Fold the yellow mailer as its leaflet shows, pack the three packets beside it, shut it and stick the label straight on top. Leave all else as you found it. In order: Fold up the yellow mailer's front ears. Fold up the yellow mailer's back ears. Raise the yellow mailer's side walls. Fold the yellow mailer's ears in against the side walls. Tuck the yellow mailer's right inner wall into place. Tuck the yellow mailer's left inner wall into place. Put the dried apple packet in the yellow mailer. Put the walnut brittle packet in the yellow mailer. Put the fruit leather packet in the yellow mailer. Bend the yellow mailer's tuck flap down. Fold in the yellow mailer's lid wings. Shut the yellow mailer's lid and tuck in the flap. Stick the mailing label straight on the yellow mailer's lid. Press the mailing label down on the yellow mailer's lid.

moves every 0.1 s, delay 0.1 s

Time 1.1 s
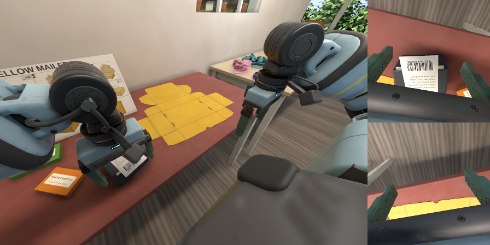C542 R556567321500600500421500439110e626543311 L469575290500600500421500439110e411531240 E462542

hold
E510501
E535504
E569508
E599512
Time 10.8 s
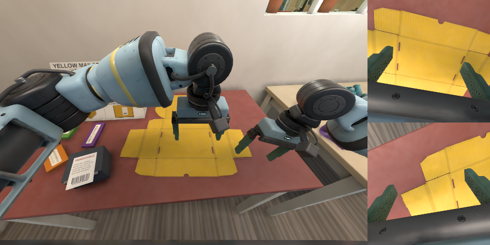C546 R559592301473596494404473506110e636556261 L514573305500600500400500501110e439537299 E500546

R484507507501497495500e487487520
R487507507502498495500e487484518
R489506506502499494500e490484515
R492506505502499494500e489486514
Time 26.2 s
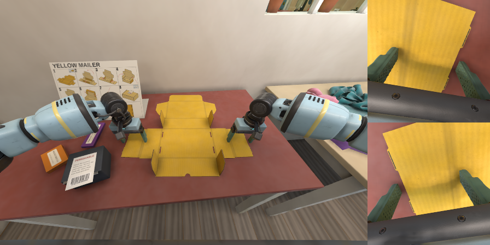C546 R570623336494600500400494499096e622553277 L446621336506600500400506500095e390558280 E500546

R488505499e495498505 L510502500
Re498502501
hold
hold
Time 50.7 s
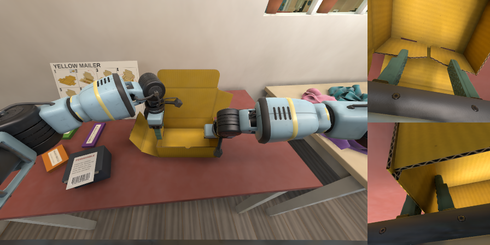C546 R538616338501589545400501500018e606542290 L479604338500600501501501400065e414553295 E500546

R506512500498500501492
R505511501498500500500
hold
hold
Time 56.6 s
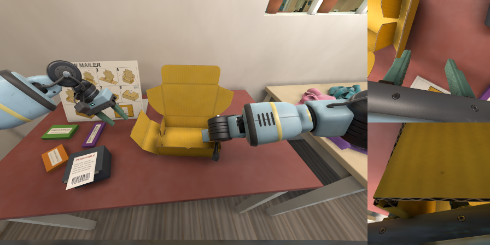C546 R541620339516586549402519500046e600541293 L439589339537593505408538487056e379552272 E500546

R500511501502500501500
R498507501502500502500
R498507502
R499507502
R499507501
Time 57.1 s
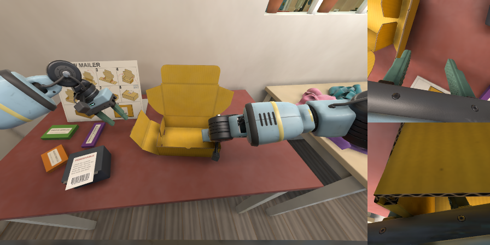C546 R540620338514586549401517499046e600542292 L439589339537593505408538487056e379552272 E500546

hold
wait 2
L499501500
L499501499
hold
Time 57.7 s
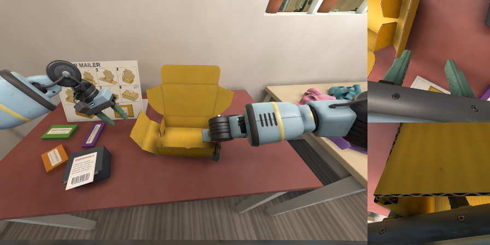C546 R540619339514586550401517499046e600542292 L439589339537593505408538487056e379552271 E500546

hold
L499501501
hold
L502509503500500497506
L507522506501501490500e499511497
L511532509502502485500e499518495
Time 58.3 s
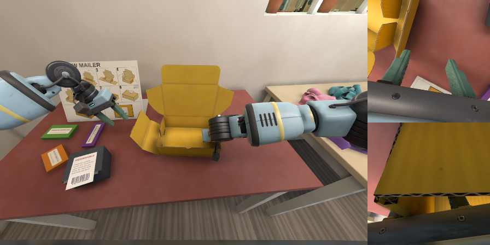C546 R540619339514586550401517499046e600542292 L439590339539592505409539488062e378553271 E500546

L511535510502502484500
L514527508502502485506
L516511503502501487500
L519501501502500488506
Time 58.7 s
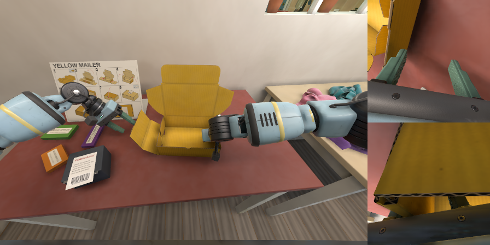C546 R540619339514586550401517499046e601541292 L444602342558581506419559491068e379561269 E500546

L520499500501500488500
L524499500501502488508
L529499499501503487500
L534499499501505488506
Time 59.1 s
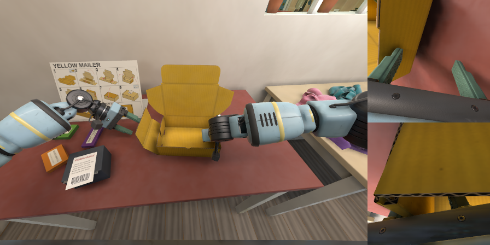C546 R540619339514586550401517499046e601541292 L453602342572569507431572494082e380566269 E500546

L536501499500506490500
L536501500500506495488
L534500500500506501500
L531499499500505505476e518494518
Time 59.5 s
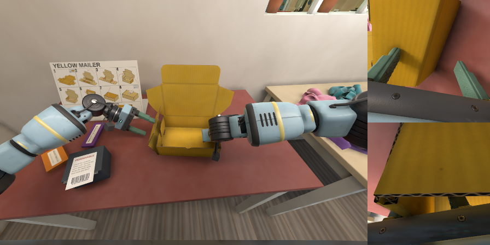C546 R540619339514586550401517499046e600541292 L466602341581558502442581499088e387572273 E500546

L526500499500503506500e514491515
L520502500500501506500
L514502500500500506500
L509502501501500509500
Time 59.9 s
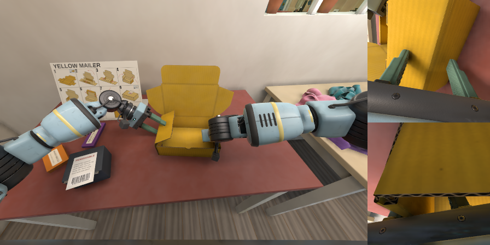C546 R540620339514586550401517499046e600542292 L480602341577564497436577502062e393570280 E500546

L506505501501500516500
L505506501503500524500
L505507500508499529500
L504509501512498531500
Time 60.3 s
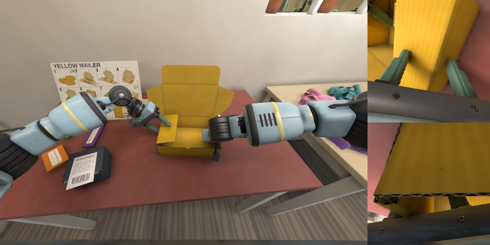C546 R540620339514586550401517499046e601542292 L483603341564577498424564503062e398564285 E500546

L503510501514497530500
L501512501515496527496
L499516501516495523500
L497518501517495517490
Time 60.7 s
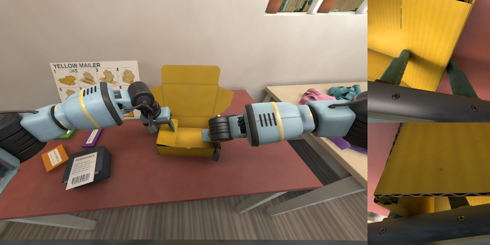C546 R540620339514586550401517499046e600542292 L484607341521596519402520508058e406555291 E500546

L496517502518497511500
L495516501514499505479
L491513501507499502500
L492512499501500500490
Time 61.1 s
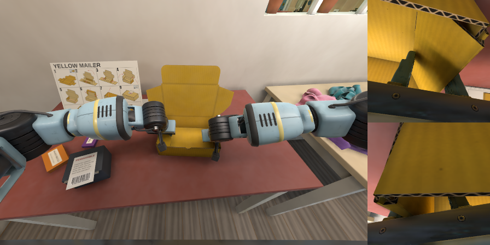C546 R540620339514586550401517499046e600542292 L482613341501590543400500504036e409555293 E500546

L491513499499500500483
L491510500499499501482
hold
L499506500
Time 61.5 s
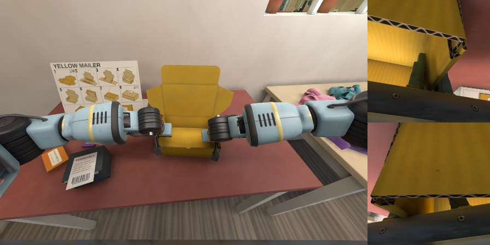C546 R540620339514586550401517499046e600542293 L479615341502589545400500504011e406556291 E500546

hold
L499506500499500500497
hold
L499509500
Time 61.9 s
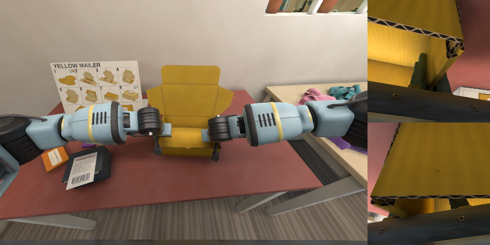C546 R539620339514585550401517499046e600542292 L478616341502589545400500504009e405556291 E500546

L499515500
L499518500
hold
hold
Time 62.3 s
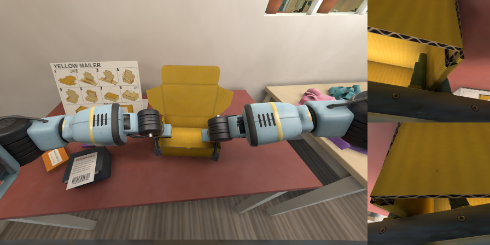C546 R539620339514585550401517499046e600542293 L478617342502589546400500504009e405557291 E500546

hold
hold
L496510500498500507505
L493509500498500514516
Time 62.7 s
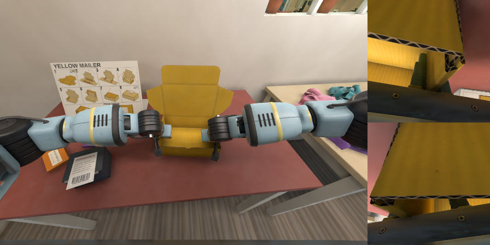C546 R539620339515585550401517499046e600542293 L478617341502589546400500504009e405557291 E500546

L491507501500499518500
L492504503502500518510
L491504504504500518500
L493504505506500516500
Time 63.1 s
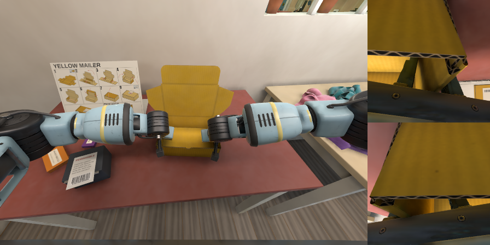C546 R539620339515585550401517499046e600542293 L476618341483587546402479505035e412555294 E500546

L493508505506500511500
L493513506506500505500
L493517505505500503500
L493520505
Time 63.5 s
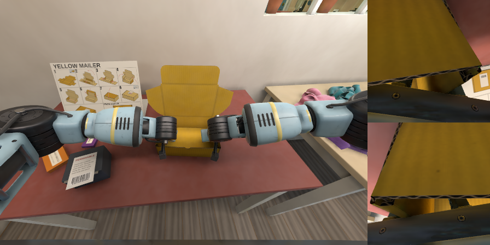C546 R539620339515585550401517499046e599542293 L475617342474581552406466505036e417554296 E500546

L493519504503499502497
L492519504
hold
L492518504502498501512
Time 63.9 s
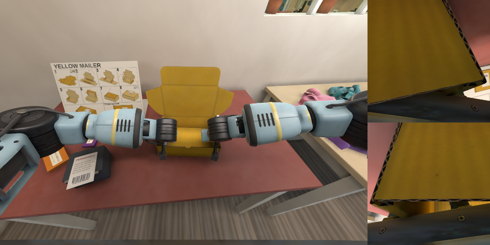C546 R539620339515585550401517500046e599542293 L476618343474581553406466506034e417555296 E500546

L497517503501498493500
L501515502499498485500
L501515502500499488500
hold
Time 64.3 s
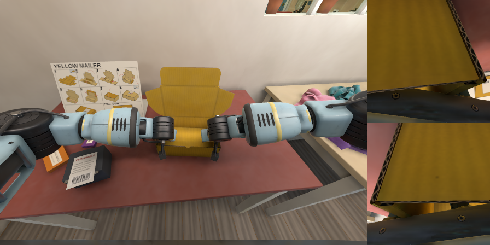C546 R539620339515586550402517500046e599542293 L477618342482585550403477505046e414555295 E500546

L496512504502500499500
R501508501
hold
hold
R501502500499503503500 L499503502499500496500
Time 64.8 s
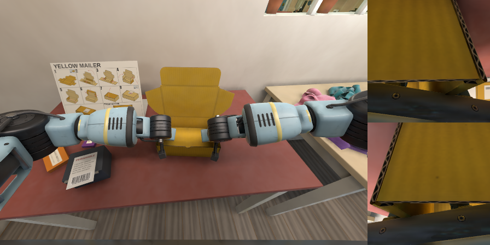C546 R539620339515585550401517500046e600542293 L477618342485585550402481504046e413556294 E500546

R502494498497505506500 L501492500497499492500
R502476493496504511500 L501473495496499487500
R501458487496501514500e531481483 L502456487496500485500
R501450482496500510500e523475485 L501449482496500490500
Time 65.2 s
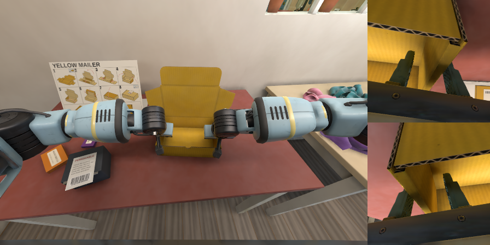C546 R540613336507589544400506504046e605540290 L478611339496589545400494503046e409554292 E500546

R500454482496500504500e513475490 L500453483496500497500e489474497
R499473489 L500473490497500500500
R500491497 L500491498
L500501500
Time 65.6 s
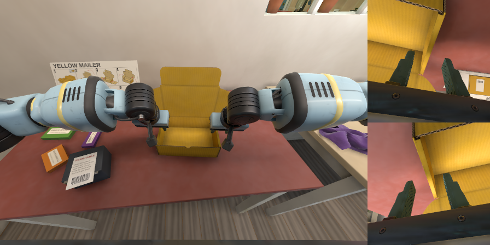C546 R540597331501591541400500504046e612531285 L478595334501591541400500504046e403544291 E500546

hold
hold
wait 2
R500500499
hold
